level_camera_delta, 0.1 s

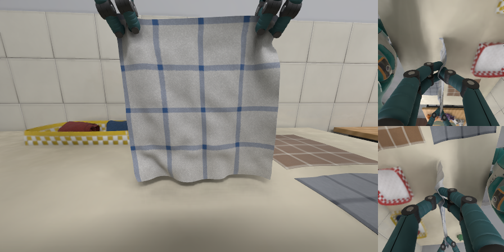R 114 -104 204, -17 99 0, -4 -1 -100, 0, tips 0 -7 146, 12 3 147, -12 2 147. L -88 -103 202, 23 97 -1, 1 1 100, 0, tips 0 4 145, 12 -4 147, -12 -3 147. Base. Head -3 12. Camera 934, 0 21 98, 100 0 0

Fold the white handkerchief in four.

R501514512500500500500t500516493i500487494m500489494 L501514513499501500500t500486493i500511495m500511495 B500500500
